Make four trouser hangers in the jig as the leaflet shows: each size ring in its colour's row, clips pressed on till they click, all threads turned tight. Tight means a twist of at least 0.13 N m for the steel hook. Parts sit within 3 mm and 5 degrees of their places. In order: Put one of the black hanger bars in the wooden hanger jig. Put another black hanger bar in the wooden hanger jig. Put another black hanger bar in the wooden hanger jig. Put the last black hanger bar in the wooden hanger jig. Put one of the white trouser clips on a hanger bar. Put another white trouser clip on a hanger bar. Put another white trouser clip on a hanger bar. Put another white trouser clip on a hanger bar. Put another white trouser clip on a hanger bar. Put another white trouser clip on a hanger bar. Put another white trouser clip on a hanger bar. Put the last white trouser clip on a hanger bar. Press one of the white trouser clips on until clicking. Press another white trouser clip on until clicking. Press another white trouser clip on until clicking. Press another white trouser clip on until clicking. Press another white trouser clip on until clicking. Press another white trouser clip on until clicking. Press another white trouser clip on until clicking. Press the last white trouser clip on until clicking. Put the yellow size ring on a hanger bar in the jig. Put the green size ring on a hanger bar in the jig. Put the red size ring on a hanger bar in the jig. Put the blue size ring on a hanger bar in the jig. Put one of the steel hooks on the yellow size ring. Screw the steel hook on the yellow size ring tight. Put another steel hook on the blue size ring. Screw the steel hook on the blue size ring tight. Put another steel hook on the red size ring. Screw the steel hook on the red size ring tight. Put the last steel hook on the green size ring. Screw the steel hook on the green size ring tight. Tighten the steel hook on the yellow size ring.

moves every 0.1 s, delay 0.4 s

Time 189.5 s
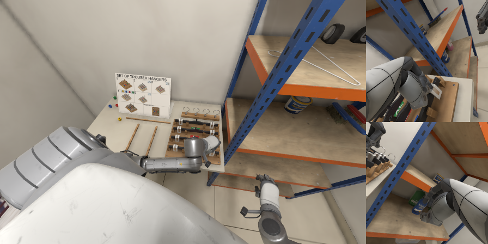C551 R594668287523587544541451577025t515530634i525571635m506572636r489572631e640595211 L544665330516598512421520442000t522452587i519450634m507453580r490457571e431638300 E533551

L497501499
L498496503i499496501
L499492505
L499491508i499497501
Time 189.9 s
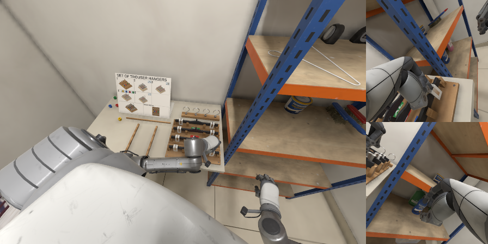C551 R594668287523587544541451577025t515530634i525571635m506572636r489572631e640595211 L544665331516598511421520442000t522453587i519451633m507453580r490457571e431638300 E533551

L500494511
L500497512i500498501e502494513
L501498514
L502497519
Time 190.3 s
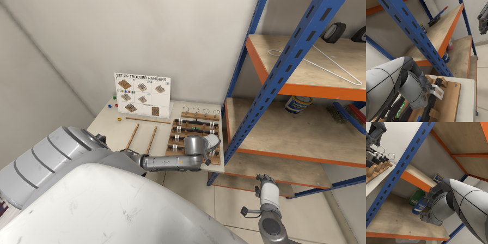C551 R594668286523587544541451577025t515530634i525571635m506572636r489572631e640595210 L543663331514598511421518441000t522453587i519450634m507453580r490457571e431638300 E533551

L502497523
L502497524
L501498520
L500503511
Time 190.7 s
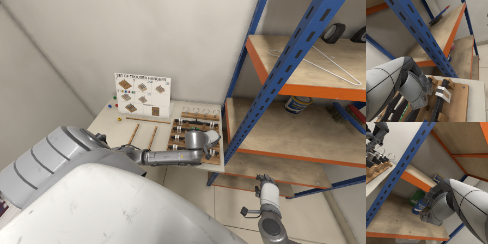C551 R594668286523587544541451577025t515530634i525571635m506572636r489572631e640595210 L544662337514598511421518441000t522452587i519448635m507453580r490457571e431636305 E533551

L499510503
L499514499
L499514499
L498515499
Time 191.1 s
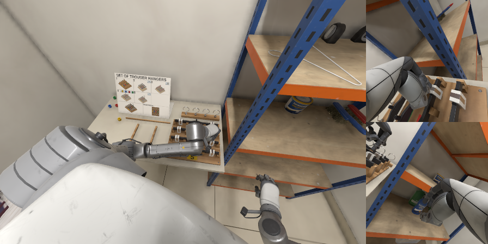C551 R594668286523587544541451577025t515530634i525571635m506572636r489572631e640595210 L545661347514598511421518441000t522452587i519448635m507453580r490457571e433633311 E533551

L498520499
hold
L498519499
Li499499500
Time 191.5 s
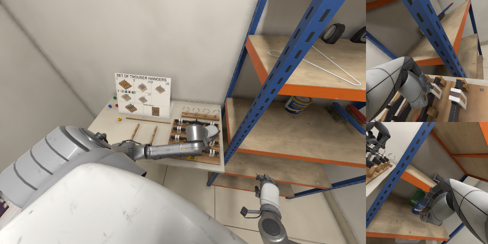C551 R594668287523587544541451577025t515530634i525571635m506572636r489572631e640595211 L546665348515598511421519442000t522452587i519448634m507453580r490457571e433634310 E533551

Li499498501
hold
hold
L497510498
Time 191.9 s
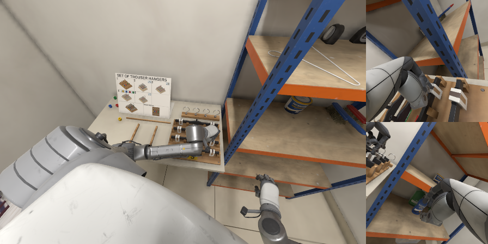C551 R594668287523587544541451577025t515530634i525571635m506572636r489572631e640595212 L546665348517598512421520442000t522452587i519450634m507453580r490457571e433634310 E533551

L497501499i499496501
L499496502i499496501
L500492505
L500491508i499496501
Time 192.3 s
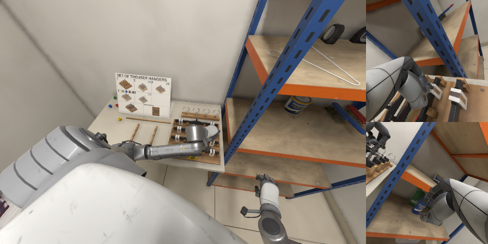C551 R594668287523587544541451577025t515530634i525571635m506572636r489572631e640595212 L546665348516598512421520442000t522453587i519450634m507453580r490457571e433634310 E533551

L500494510i500498501e502493513
L500497512
L501497514i500499500
L502497519
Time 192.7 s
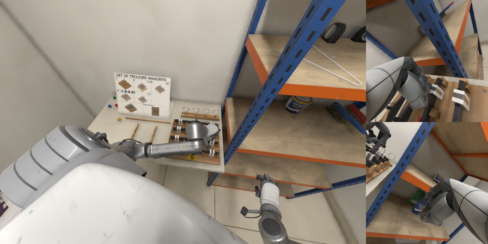C551 R594668286523587544541451577025t515530634i525571635m506572636r489572631e640595210 L545663348514598511421518441000t522452587i519449634m507453580r490457571e433633310 E533551

L503497523
L503497523i500502500
L502499520
L501504511
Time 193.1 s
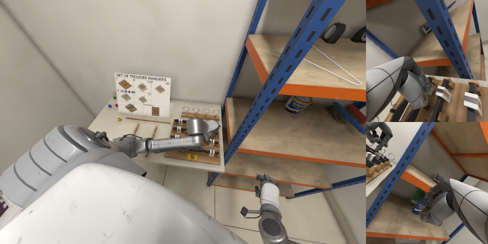C551 R594668286523587544541451577025t515530634i525571635m506572636r489572631e640595210 L546661354514598511421518441000t522452587i519448634m507453580r490457571e434631315 E533551

L500509503i500499500
L499513499
L499514499
L498516499i499496502
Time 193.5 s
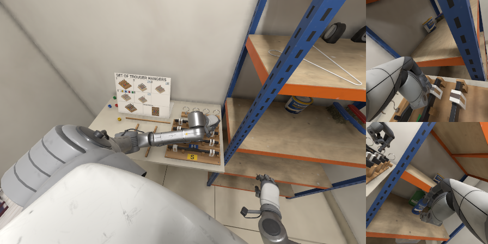C551 R594668286523587544541451577025t515530634i525571635m506572636r489572631e640595210 L548661364514598511421518441000t522452587i519449634m507453580r490457571e436628321 E533551

L498519499
L498520498i499496502
Li499497501
hold
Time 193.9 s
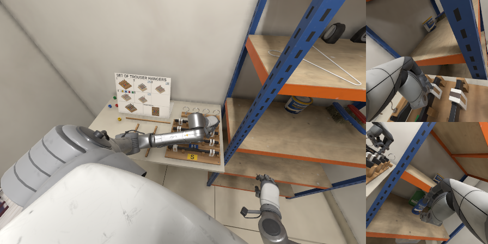C551 R594668286523587544541451577025t515530634i525571635m506572636r489572631e640595211 L548665365515598511421519442000t522452587i519450633m507453580r490457571e437629320 E533551

hold
Li499497501
Li499496501
L498517498i499495502
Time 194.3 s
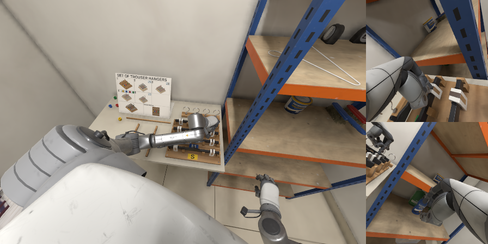C551 R594668287523587544541451577025t515530634i525571635m506572636r489572631e641595212 L549665366516598512421520442000t522453587i519452633m507453580r490457571e437629320 E533551

L498510498
L498501499i499494502
L499497501i499493502
L500493504i499493502
L500491508
L500493510i500499500
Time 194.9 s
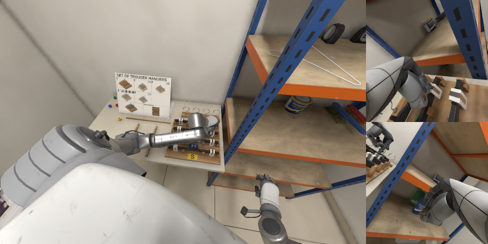C551 R594668287523587544541451577025t515530634i525571635m506572636r489572631e640595211 L548664365515598511421519441000t522453587i519451634m507453580r490457571e437629320 E533551

L501496511i500501500
L501498513
L502498519
L503497524
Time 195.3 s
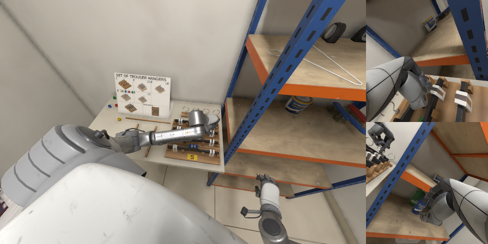C551 R594668286523587544541451577025t515530634i525571635m506572636r489572631e640595210 L548662367514598511421518441000t522452587i518447635m507453580r490457571e437628321 E533551

L503497523
L502498519
L501503511
L500509503e503499501
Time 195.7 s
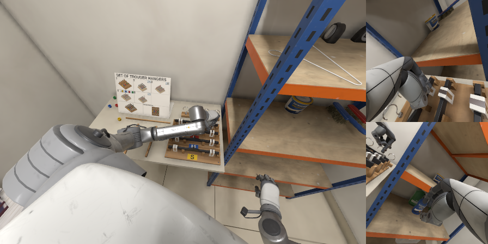C551 R594668286523587544541451577025t515530634i525571635m506572636r489572631e640595210 L549661374514598511421518441000t522452587i519448635m507453580r490457571e439625325 E533551

L499513499
L499514499
L498516499
L497520499
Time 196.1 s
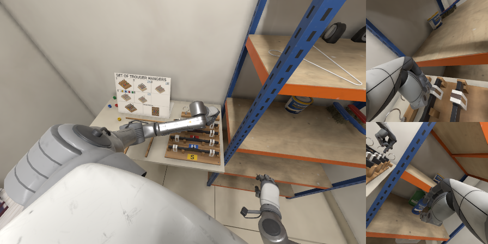C551 R594668286523587544541451577025t515530634i525571635m506572636r489572631e640595210 L550662381514598510421517441000t522452587i519448635m507453580r490457571e441623329 E533551

L497520499
L498520499
hold
Li500497501
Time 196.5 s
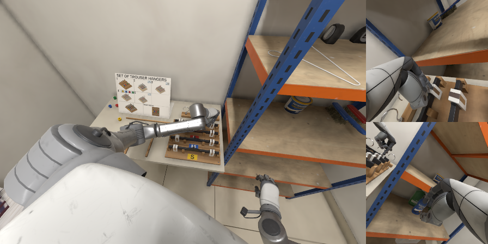C551 R594668287523587544541450577025t515530634i525571635m506572636r489572631e640595211 L551665383516598512421520442000t522452587i519449634m507453580r490457571e442623329 E533551

Li499496501
hold
L497518497i499497501
L497511497
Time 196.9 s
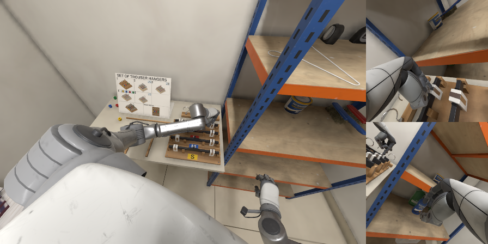C551 R594668287523587544541451577025t515530634i525571635m506572636r489572631e640595212 L552665383516598512421520442000t522452587i519451634m507453580r490457571e443624329 E533551

L497500498
L498486498
L499471499i500498501
L498464498i500499500
